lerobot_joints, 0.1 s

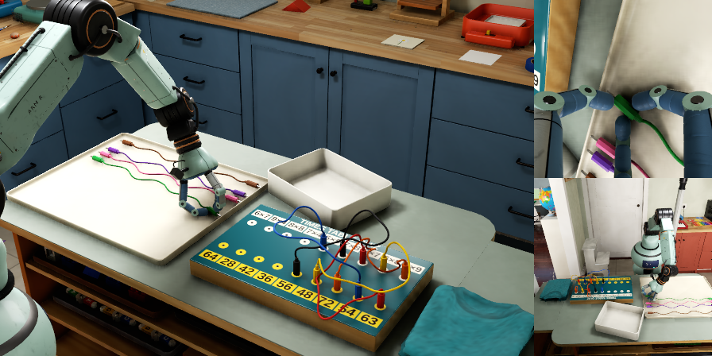R joints -3 44 90 -38 52 -46, 499 -93 812, -11 -48 -87, 21 84 -50, 23, tips 0 -20 133, 17 10 132, -17 10 132. Torso joints 248. Base. Camera -552 -984 1669, 71 50 -49, 57 -82 -2
{"j1.pos": -2.9, "j2.pos": 44.2, "j3.pos": 89.9, "j4.pos": -37.7, "j5.pos": 52.5, "j6.pos": -45.9, "grip.pos": 16, "thumb_x.pos": 0.0, "thumb_y.pos": -19.5, "thumb_z.pos": 132.5, "index_x.pos": 16.8, "index_y.pos": 9.7, "index_z.pos": 132.3, "middle_x.pos": -17.3, "middle_y.pos": 9.9, "middle_z.pos": 132.4, "t1.pos": 248.2, "forward.pos": 0.0, "left.pos": 0.0, "turn_left.pos": 0.0}

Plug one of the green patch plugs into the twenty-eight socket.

{"j1.pos": -2.9, "j2.pos": 44.3, "j3.pos": 89.8, "j4.pos": -37.7, "j5.pos": 52.4, "j6.pos": -45.9, "grip.pos": 12, "thumb_x.pos": 0.0, "thumb_y.pos": -17.5, "thumb_z.pos": 131.5, "index_x.pos": 13.8, "index_y.pos": 7.7, "index_z.pos": 131.3, "middle_x.pos": -14.3, "middle_y.pos": 7.9, "middle_z.pos": 131.4, "t1.pos": 248.2, "forward.pos": -0.1, "left.pos": -0.1, "turn_left.pos": 0.0}
